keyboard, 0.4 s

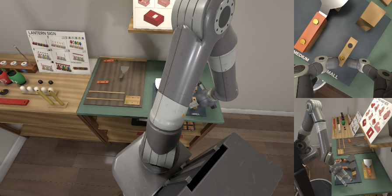R 314 715 450, -10 93 34, 90 -6 44, 15, tips 0 -20 158, 30 124 157, 0 18 160, -30 124 157. Base. Head -40 56. Camera 771, 0 83 56, 100 0 0

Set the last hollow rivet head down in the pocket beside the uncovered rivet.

> a32 r47 w22 i1 e4 x1
